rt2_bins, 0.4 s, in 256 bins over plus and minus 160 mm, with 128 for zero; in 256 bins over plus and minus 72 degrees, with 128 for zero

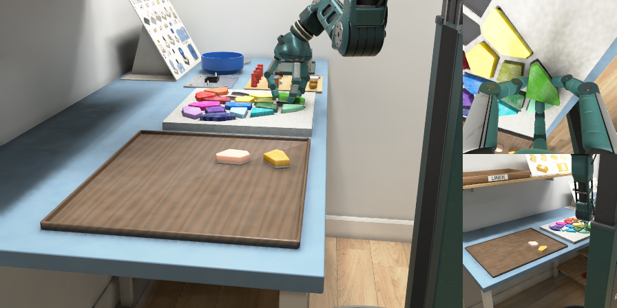R 236 -337 46, 10 8 -99, -96 27 -7, 46, tips 0 -31 152, 27 16 152, -27 15 152. Base. Camera 262 1184 395, 8 -94 -32, -100 -8 0

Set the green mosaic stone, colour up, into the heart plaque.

0 128 128 123 128 128 128 202 128 128 128 129 128 129 128 128 128 128 128 128
